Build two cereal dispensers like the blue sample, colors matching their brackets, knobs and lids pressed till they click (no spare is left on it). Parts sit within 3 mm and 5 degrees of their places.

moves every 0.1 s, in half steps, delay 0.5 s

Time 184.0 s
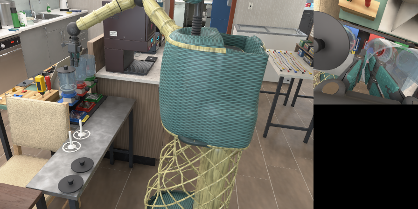C528 R366647662492600502519500598008e478540682

R487512500499500489500
R479512502497500486500
R483508502499500489500
hold
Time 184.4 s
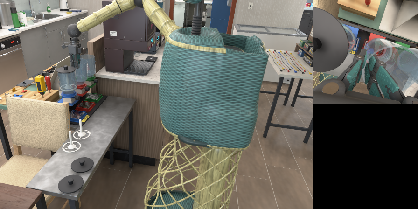C528 R366649662492600502519500598008e478542683

hold
hold
hold
hold
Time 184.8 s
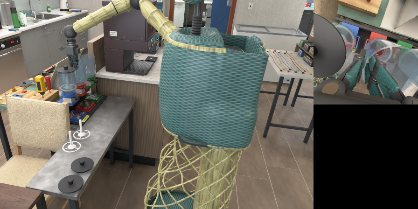C528 R364652663499600500519500598008e472545681

R499500498
R499498498
R499498498
R499500498500500500514
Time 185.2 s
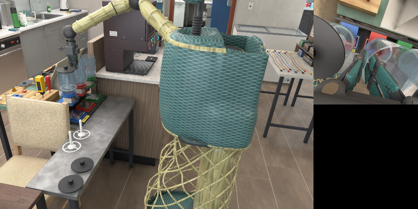C528 R363652663500600500519500598008e471545680

hold
R502498499
hold
hold
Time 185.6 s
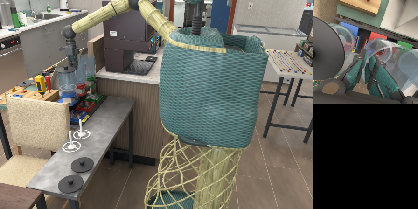C528 R363652663500600500519500598008e471545680

hold
hold
hold
R500480500
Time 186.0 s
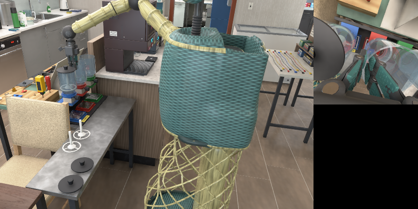C528 R363653663501600500519500598008e471546680

R499458498500500500503
R503442496500502500500
R507438492500506500508e517476498
R517446476500510500500e521472498
R532462457502514499512e524466494
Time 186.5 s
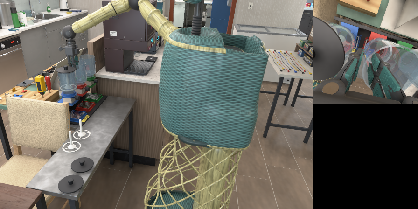C528 R363653663501600500519500598022e471546680

R549478434502518499500
R561492414500520500513
R564506401499524498500
R560522399499526498503e503462471
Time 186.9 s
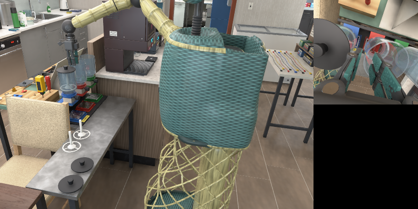C528 R363642662500600500521500598031e474541679

R549542400499528498500e486474464
R539558405499530498500e471480457
R527574409499528498500e453492448
R519584416500528500500e442500445
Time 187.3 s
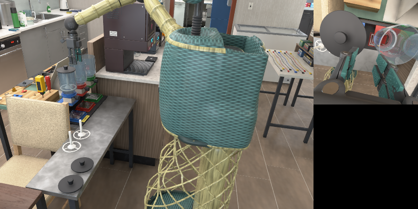C528 R373637650500600500533500594053e480532677

R513590421500528500500e435510439
R509594426498526501500e430516435
R505598427498524501500e426522431
R503598428500524500500e423528425
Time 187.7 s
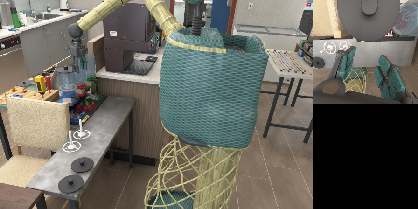C528 R383643631501600500549499587056e477525669

R500598430500524500500e424536422
R499600433498524501500e427542421
R499598442498524501500e434548424
R498596454500520500500e439550430
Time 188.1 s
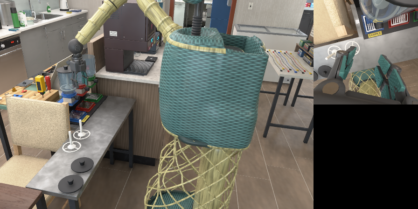C528 R387664612501600500568499573056e463526655

R498580474501514502500e454546450
R499560489499510503500
R501532497
hold
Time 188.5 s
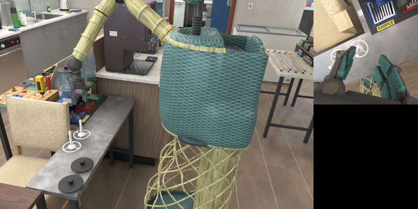C528 R387686597501600500580499560056e447533638

R500500500500500500500
hold
hold
hold
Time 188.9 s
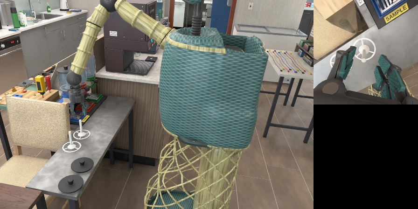C528 R386703590501600500587499549056e437543627

hold
R499518498500500500472
R496538497501502502500
R497548499
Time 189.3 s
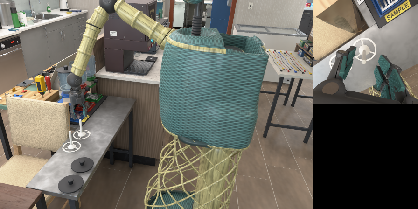C528 R387705590501600499587499549056e436544627

R499540498
R502524499
hold
hold
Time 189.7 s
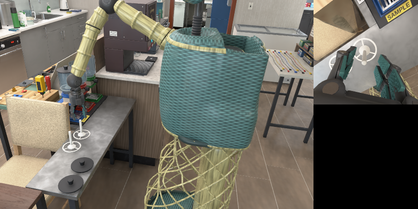C528 R386707590501600499587499549048e435545627

R502500499500500500491
R500500500
hold
hold
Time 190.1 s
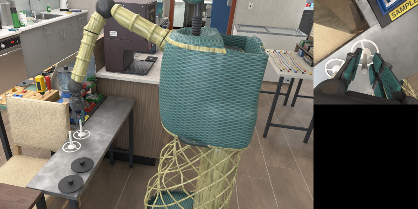C528 R386714590500600500588500548028e431551623

R502498499500500500481
hold
hold
hold
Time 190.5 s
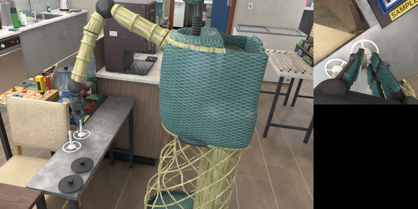C528 R386714590500600500588500548019e431551623

hold
R499500498
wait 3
R501474502500498500500e513484520
R501448506500494500500e526466532
R502420521498488501500e541448549
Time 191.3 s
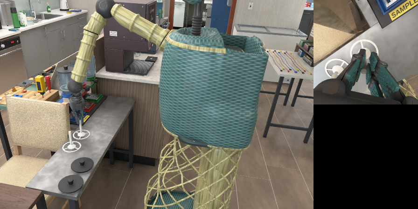C528 R386714590500600500588500548013e431551623

R509408538499484498500e555442566
R508398554499484498500e567442580
R510398562500484500500e574446586
R510398567500482500500e579450587
R511400569501482497500e581456582
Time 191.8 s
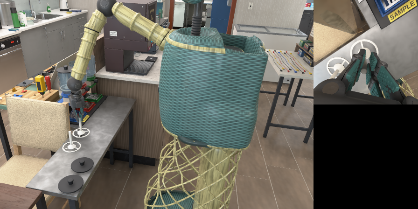C528 R386711590500600500587500549013e434547626

R510398571501482497500e584462578
R510398571500480500500e586466575
R510400571500480500500e589472571
R511400569502480499500e585478564
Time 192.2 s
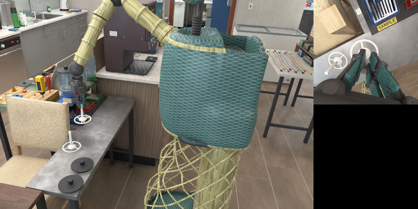C528 R388688601500600499580501560013e448534641

R509400570502480499500e582482559
R506398571502480499500e580486553
R501400572501480497500e573494550
R495400573501478497500e564498541
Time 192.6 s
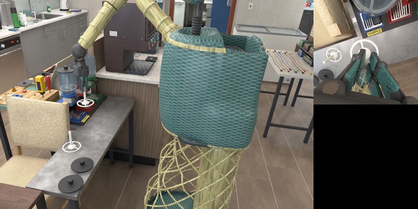C528 R390666616500600499571501571013e466526658

R481404571500476500500e549502533
R464410570500476500500e526508525
R441426564502476499500e491514509
R416446555502476499500e461520493
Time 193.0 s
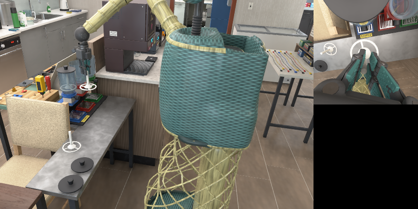C528 R392645631499600499560501580013e485522672

R399470548502476499500e437528483
R394486544501478502500e425532478
R411500542501480502500e433534480
R434510539501482502500e450534490
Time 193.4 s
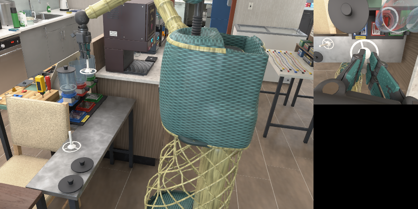C528 R389624647500600499545501589013e495523680

R465518541502488504500
R487518540501492502500
R500514527
hold
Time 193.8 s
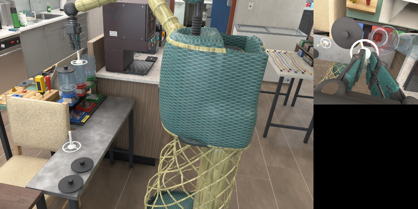C528 R369616658501600499529501596013e484528677

hold
hold
hold
hold
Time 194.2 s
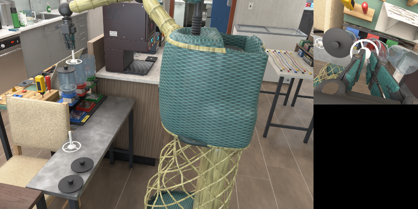C528 R360619667500600500519500598013e477534677

R505500522495500503500
R509500543490500503500
R511500548488502502500
R509502538489500501500e517526529
